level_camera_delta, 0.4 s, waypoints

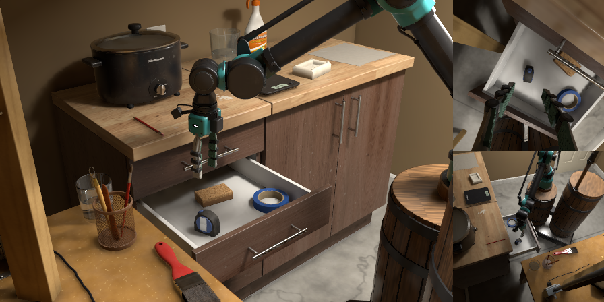R -68 623 1161, -3 100 3, 53 -1 85, 60. Camera 1441, -1 45 89, 100 2 0

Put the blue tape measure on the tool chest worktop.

R500663504497498496500
